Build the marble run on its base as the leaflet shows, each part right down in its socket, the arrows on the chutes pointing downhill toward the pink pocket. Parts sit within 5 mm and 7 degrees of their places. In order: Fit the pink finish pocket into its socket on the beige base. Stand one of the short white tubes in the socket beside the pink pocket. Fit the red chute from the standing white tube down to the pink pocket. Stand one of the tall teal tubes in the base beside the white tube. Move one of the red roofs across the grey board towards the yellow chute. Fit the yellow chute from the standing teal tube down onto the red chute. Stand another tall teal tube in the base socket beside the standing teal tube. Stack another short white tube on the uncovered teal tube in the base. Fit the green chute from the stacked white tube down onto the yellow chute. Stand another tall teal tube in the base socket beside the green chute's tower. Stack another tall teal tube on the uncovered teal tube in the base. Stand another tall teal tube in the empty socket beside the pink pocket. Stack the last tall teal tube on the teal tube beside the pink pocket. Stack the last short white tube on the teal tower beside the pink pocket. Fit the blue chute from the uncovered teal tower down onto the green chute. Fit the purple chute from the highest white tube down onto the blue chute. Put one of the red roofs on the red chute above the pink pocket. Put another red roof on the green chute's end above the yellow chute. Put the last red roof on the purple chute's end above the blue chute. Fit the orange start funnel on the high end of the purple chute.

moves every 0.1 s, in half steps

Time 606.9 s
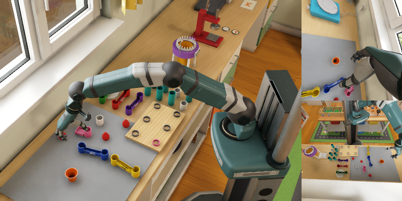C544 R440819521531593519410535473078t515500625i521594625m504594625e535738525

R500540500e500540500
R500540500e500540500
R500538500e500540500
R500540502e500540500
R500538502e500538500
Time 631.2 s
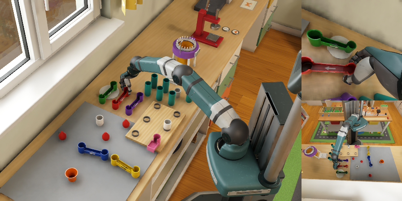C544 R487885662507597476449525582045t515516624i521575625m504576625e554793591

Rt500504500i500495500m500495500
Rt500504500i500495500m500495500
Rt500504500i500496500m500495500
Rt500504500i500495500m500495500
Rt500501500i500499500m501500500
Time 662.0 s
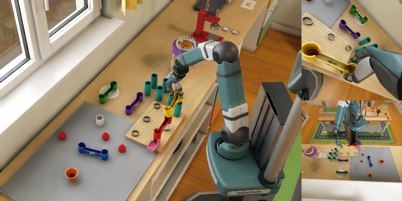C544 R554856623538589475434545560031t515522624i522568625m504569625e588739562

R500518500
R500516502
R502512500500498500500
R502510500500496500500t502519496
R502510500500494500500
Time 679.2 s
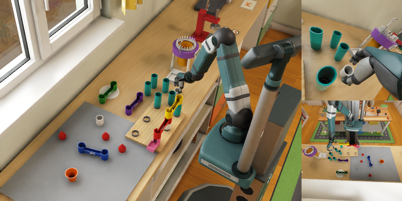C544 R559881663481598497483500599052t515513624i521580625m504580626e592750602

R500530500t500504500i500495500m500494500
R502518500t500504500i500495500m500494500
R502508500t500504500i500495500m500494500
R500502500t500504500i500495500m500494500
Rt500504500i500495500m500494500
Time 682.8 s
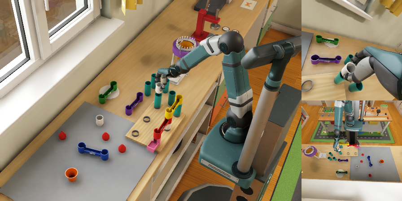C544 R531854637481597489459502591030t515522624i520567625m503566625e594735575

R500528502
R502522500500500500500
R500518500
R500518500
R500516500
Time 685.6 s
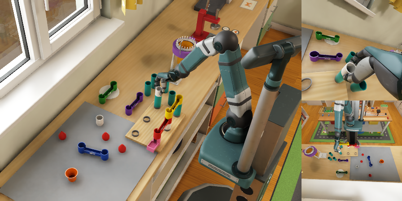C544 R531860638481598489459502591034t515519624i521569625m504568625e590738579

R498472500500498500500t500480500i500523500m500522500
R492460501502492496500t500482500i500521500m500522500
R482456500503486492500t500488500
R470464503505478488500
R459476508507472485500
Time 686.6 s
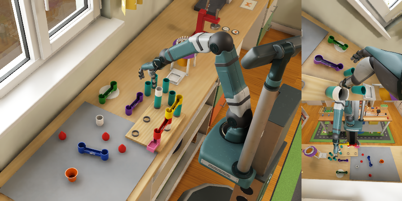C544 R514849644505600495429507570078t515500625i521593625m504593626e584740581

R422510539507468485500
R416514543507468485500
R413516548507470487500
R411520550507470489500
R409524550507472489500
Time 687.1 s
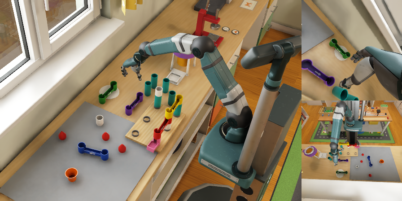C544 R493853656519598505413515547078t515500625i521593625m504593626e568756592

R411528552507474489500
R415530553507476491500
R421532547507478493500
R434532540507482495500
R453528528504488496500
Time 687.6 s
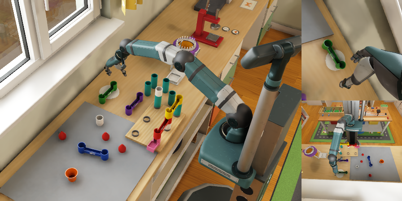C544 R472861668526595514407522529078t515500625i521593625m504593626e553785602

R470520519504494498500
R485510511502496500500
R493504505
R496500502
hold
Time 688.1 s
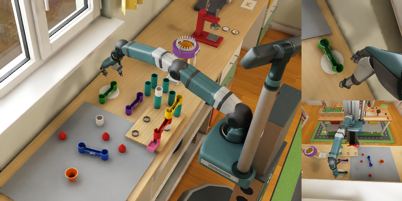C544 R468864671527595516406522526078t515500625i521593625m504593626e550796604

hold
hold
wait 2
R500520500t500503500i500495500m500495500
R500540500
R500560502t500503500
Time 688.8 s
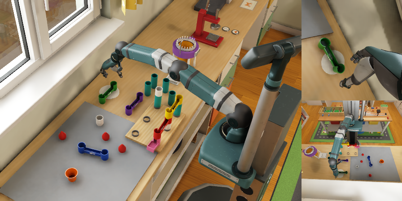C544 R468868671527595516406522526072t515502625i521589625m504590626e550798604

R502568502t500503500i500495500m500495500
R502564500t500503500i500495500m500495500
R500552500t500503500m500495500
R500536500t500503500i500495500m500495500
R500526500t500503500i500495500m500495500
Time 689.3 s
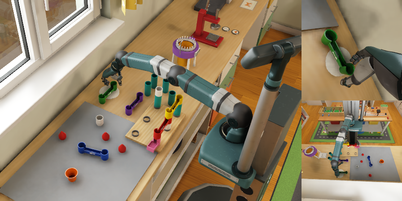C544 R468883671527595516406522526062t515506625i521583625m504583626e549807605

R500514500t500503500i500495500m500495500
R500506500t500503500i501495500m500495500
R500504500t500504500i501495500m500494500
Ri500495500m500494500
R500502500t500504500i500495500m500494500
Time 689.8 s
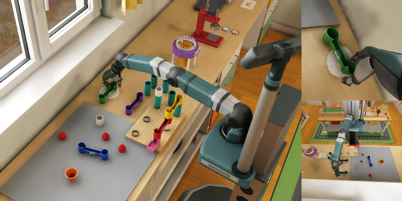C544 R468885671527595516406522526049t515510625i521575625m504575626e549808605

Rt500505500i500495500m500494500
Ri500495500m500494500
Rt500505500i500495500m500494500
Rt500505500i500495500m500494500
Rt500506500i500495500m500494500
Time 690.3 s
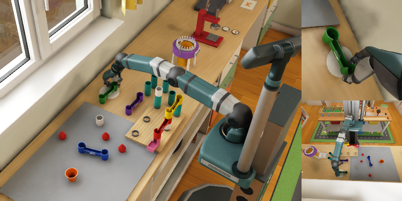C544 R468885671527595516406522526035t515516625i521568626m504566626e549808605

Rt500501500i500499500m500494500
Rt500505499i500497499m500498499
R500498500t501513498i500493498m501497498
R500486500t501518497i499491498m501497498
R502470498500502500500t501516497i499491498m500495498
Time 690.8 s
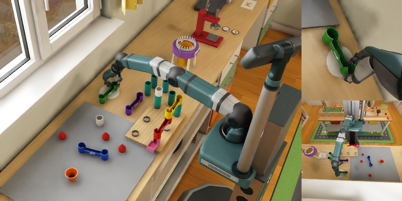C544 R468884671527595516406522526032t515519625i521567625m504564626e549807605

R514450495496510502500t501516497i499489497m500493497
R531436493490520501500
R551426487486530503500t501517497i500488497
R568422480482538502500t501519496i500487496m501492497
R579424473480544502500t501521495i499486496
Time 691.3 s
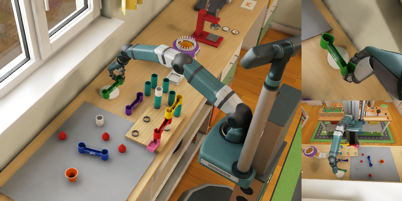C544 R476870669527596505411523540030t515519624i521566626m504563625e555784603

R585430472478546502500
R589438470480546500500
R591442466480546500500
R594448464482546500500
R596452462482546500500
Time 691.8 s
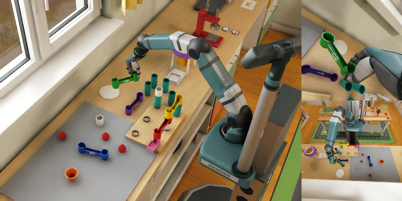C544 R498853660521595478433530568030t515520624i521566626m504563625e569758596

R598458461482546498500
R598462459484546499500
R598468457484546499500
R601472453486546499500
R601478451486546499500
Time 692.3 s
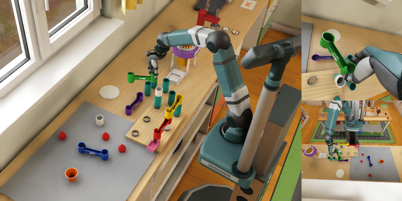C544 R526843646505590458469542585030t515520624i521566626m504563625e586742585

R601482451486544499500
R601488449488544499500
R599494449488544499500
R591500450488540497500
R578504457490536497500
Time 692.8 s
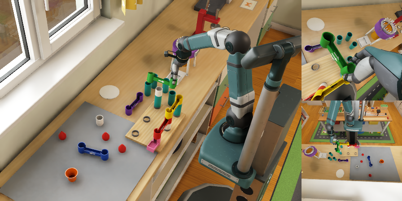C544 R548840633488586451501550587030t515520624i521566626m504563625e601733571

R557506469494526499500
R538506479496516500500
R521504490496510500500t500517496i500488496m500493498
R510502495t500514497i500490497m500494498
hold
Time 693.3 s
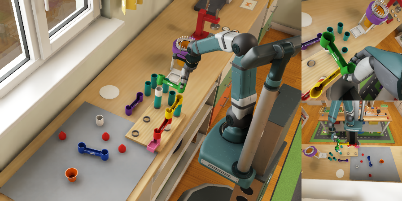C544 R559841627479584450517553583030t515519624i521566625m504563625e606731566

R502500500500500500500m500495498
Rt500516497
hold
hold
R500522502508498505500t501517497i499489497
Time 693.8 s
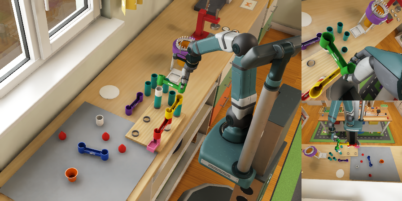C544 R560841627480584450517553583030t515519624i522566625m504563625e606731566

R500544504513498507500m501494498
R502542502511500507500t501519496
R502528500t501521496i499487496m501493498
R500516500
R500512500i499486496
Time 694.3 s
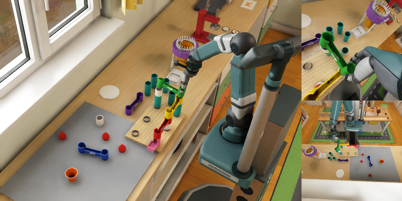C544 R560850627476586456515548586030t515520624i521566625m504563626e605732568

R500508500
R500506500
hold
hold
Rt501516497i500490497m500495498
Rt500506499i500497499m500498499
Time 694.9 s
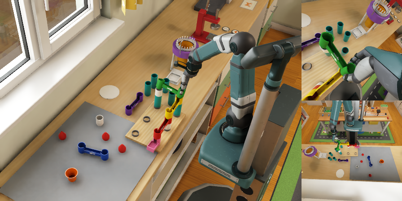C544 R560851628476587456515548586030t515519625i521565625m504563625e604732569

Rt500499500i500501500m500501500
Rt500497500i499503500m500504500
Rt500496500i500505500m500506500
Rt500486499i500520499m500518499
Rt500484499i500520500m500522500
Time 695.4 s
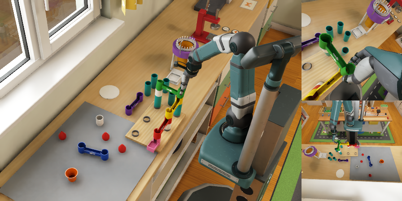C544 R560851627476587456515548586043t515513625i521572626m504570625e604732569

Rt500489500i500515500
Rm500509500
Rt500502500
Rt500505500
hold
hold
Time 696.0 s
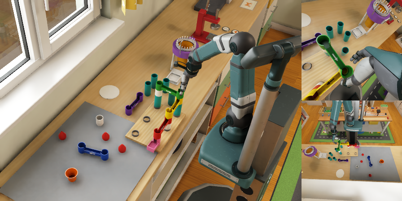C544 R559851627476587456515548586067t515505624i521587626m504588625e604732569

R496498496500498500500
R493494491500496500500
R491486489500496500500
R491480489500496500500
R493476491
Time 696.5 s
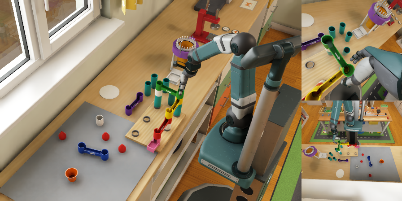C544 R558848625477587455513548587066t515506624i521587626m504588625e605731567

R495474493500498500500
R496470496
R496468500500498500500
R491462513502494500500
R481458528504488500500
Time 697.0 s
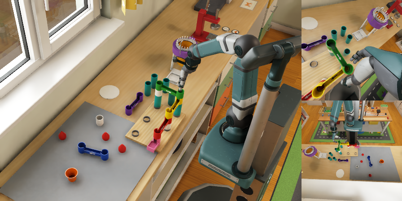C544 R557840625479587455510547587066t515506624i521587626m504588625e608730562

R472472546508478501500
R467490557512470499500
R467504559516468499500
R471512552516468499500
R478518544516470499500
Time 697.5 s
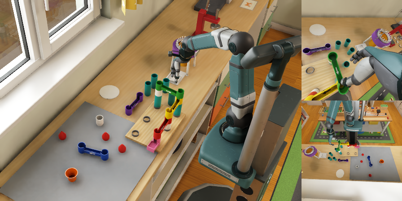C544 R549838639490591461488538592066t515506624i521587626m504588625e602732570

R482522539518470500500
R489528531518470498500
R494532522518470498500
R499538514518470496500
R503544506518470496500
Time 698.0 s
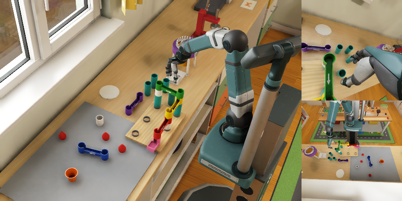C544 R547846647501597474463524590066t515506624i521587626m504588625e599735577

R508550499516474495500
R510552495514478495500
R509544495510484497500
R506534497506490499500
R504520498504494498500
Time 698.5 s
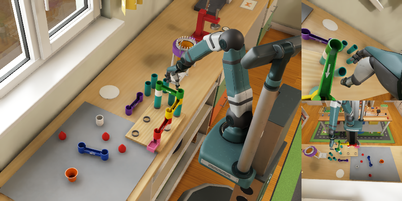C544 R549858647508599486448516584066t515506624i521587626m504588625e596737581

R502510498
R500504498
hold
hold
hold
hold
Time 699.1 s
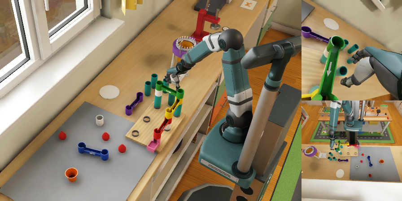C544 R550859647508599487447516583066t515506624i521587626m504588625e595737582

R500514500t500505500i500496500m500495500
R500532500
R500548500i500496500m500495500
R500554500t500504500i500495500m500495500
R500552500t500504500i500495500m500495500
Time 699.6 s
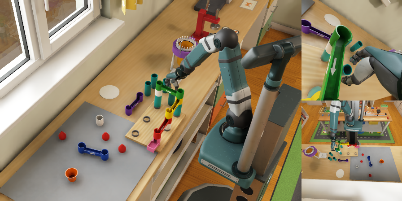C544 R550869647509599487447516583055t515512624i521582626m504581625e592741587

R500544500t500504500i500495500m500495500
R500530500t500504500i500495500m500495500
R500520500t500504500i500495500m500495500
Rt500504500i500495500m500495500
Rt500504500i500494500m500495500
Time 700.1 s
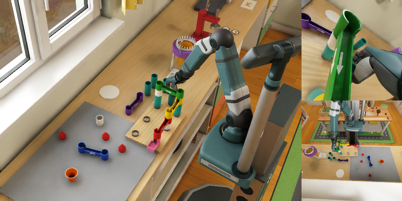C544 R549875647508599487447516583041t515517624i521574626m504574625e589744592

Rt500504500i500494500m500495500
Rt500504500i500494500m500495500
Rt500504500i500494500m500495500
Rt500499500i500499500m500495500
Rt500504499i500497499m500499499
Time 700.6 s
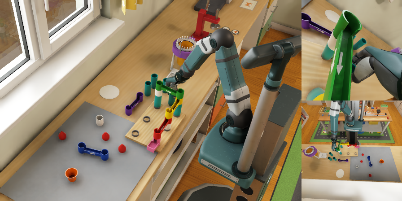C544 R549875647508599487447516583034t515519625i521568626m504568626e589744592

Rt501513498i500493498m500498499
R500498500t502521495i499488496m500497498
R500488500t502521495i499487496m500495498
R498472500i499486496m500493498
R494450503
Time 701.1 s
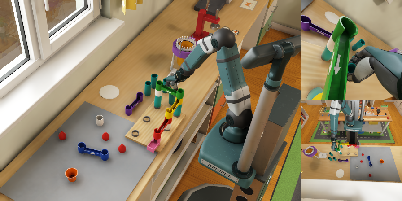C544 R549871647508599487447516583030t515522624i521567625m504568625e590743590

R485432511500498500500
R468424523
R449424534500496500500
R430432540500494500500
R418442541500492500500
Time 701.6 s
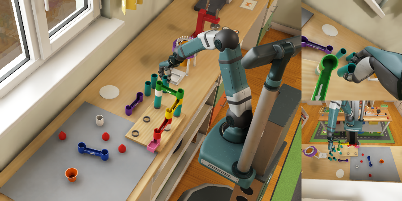C544 R537853654509599487443515581023t516526623i521563624m504567625e592739584

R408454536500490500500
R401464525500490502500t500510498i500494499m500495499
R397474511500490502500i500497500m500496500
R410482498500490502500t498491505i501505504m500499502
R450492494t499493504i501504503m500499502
